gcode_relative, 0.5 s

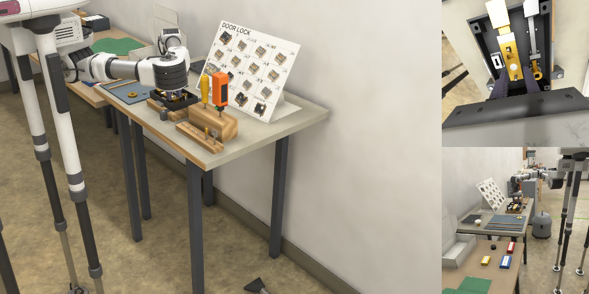R 585 -23 943, -1 0 -100, 100 1 -1, 33. Base. Camera -283 -1424 1691, 53 68 -51, 79 -62 0

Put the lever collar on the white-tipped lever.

G91 G1 X-3.1 Y30.7 Z31.0 A-0.1 B0.0 C3.0 S23.5
